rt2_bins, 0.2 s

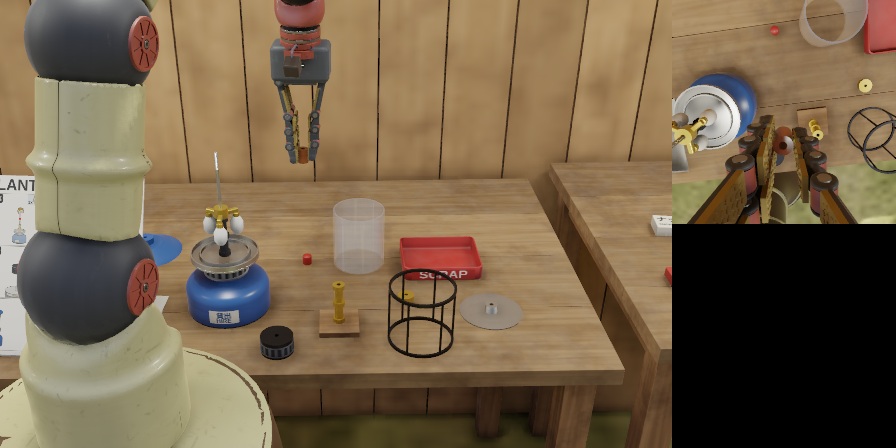R 619 -160 303, 0 1 -100, -4 -100 -1, 15. Base. Camera -600 -268 825, 88 4 -48, 4 -100 -1

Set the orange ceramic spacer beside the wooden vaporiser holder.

0 133 101 103 128 128 128 238 128 128 128
